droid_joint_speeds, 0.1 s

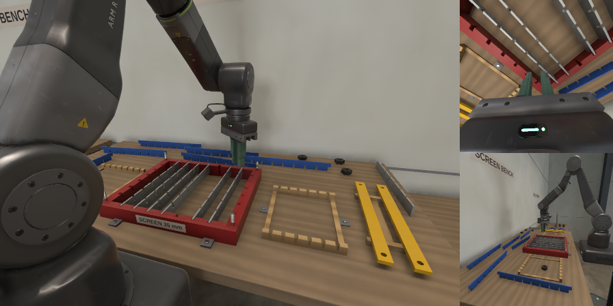R joints 7 36 96 0 48 -147, 494 -116 98, 0 0 -100, 64 77 0, 17. Torso joints 495. Base. Camera -61 -279 345, 88 30 -36, 31 -95 -2

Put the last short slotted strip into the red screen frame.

[0.56, 0.24, -0.47, 0.00, 0.20, 1.03, 0.85, 0.000, 0.000, 0.000, 0.00]
